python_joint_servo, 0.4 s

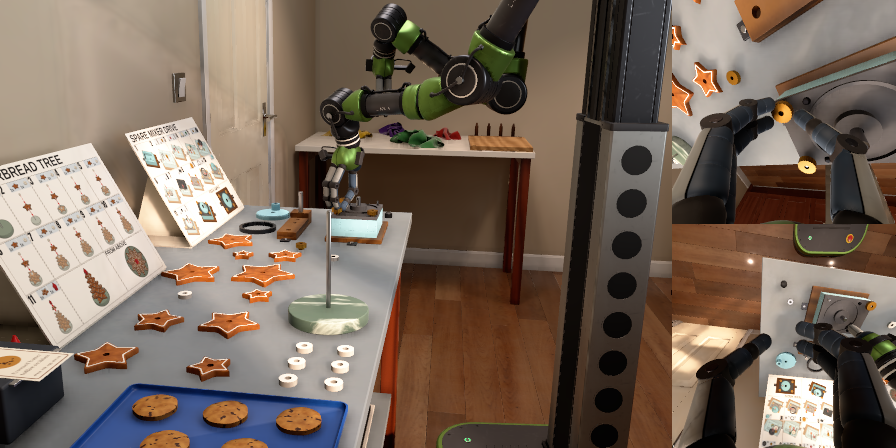R joints 0 -3 129 -44 -112 -118, 412 -295 1150, 3 -1 -100, -11 99 -1, 27, tips 0 -23 145, 12 21 146, -12 21 146. L joints -34 23 61 22 -86 85, 514 -64 940, 18 25 -95, -57 -76 -31, 21, tips 0 20 146, 12 -18 147, -12 -18 146. Torso joints 836. Base. Camera 445 1555 1302, 4 -97 -25, -100 -5 1
right.servo_j([0.001, -0.056, 2.258, -0.773, -1.951, -2.062])
right.gripper.move(0.027)
right.move_thumb(0.000, -0.023, 0.145)
right.move_index(0.012, 0.021, 0.146)
right.move_middle(-0.012, 0.021, 0.146)
left.servo_j([-0.585, 0.400, 1.068, 0.383, -1.497, 1.487])
left.gripper.move(0.021)
left.move_thumb(0.000, 0.020, 0.146)
left.move_index(0.012, -0.018, 0.147)
left.move_middle(-0.012, -0.018, 0.146)
torso.move(0.836)
base.move(0.000, 0.000, 0.000)

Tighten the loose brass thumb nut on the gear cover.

left.servo_j([-0.577, 0.416, 1.045, 0.205, -1.122, 2.573])
left.gripper.move(0.020)
left.move_middle(-0.012, -0.019, 0.146)
